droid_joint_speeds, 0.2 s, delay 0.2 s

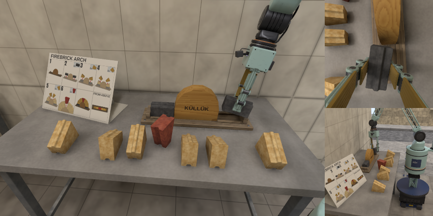R joints 83 29 126 22 33 -91, 163 -549 121, 19 12 -97, -18 -97 -16, 54. Torso joints 20. Camera 432 148 514, 8 -84 -53, -100 -9 0

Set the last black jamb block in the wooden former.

[0.01, 0.05, -0.12, 0.01, 0.11, -0.33, 0.77, 0.000]
